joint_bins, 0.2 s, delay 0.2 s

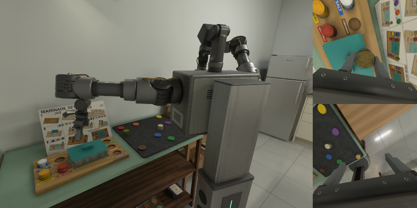R joints 133 25 -129 88 -74 39 145, 561 -279 1179, 0 0 -100, 0 -100 0, 110. L joints 113 80 -129 95 -75 -10 5, 388 658 920, 3 21 -98, 99 -15 0, 49. Torso joints 763. Base. Camera -564 490 1402, 90 -31 -30, -31 -95 3

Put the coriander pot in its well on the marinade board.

128 128 128 128 128 128 128 255 125 135 132 102 135 134 87 85 128 128 128 128
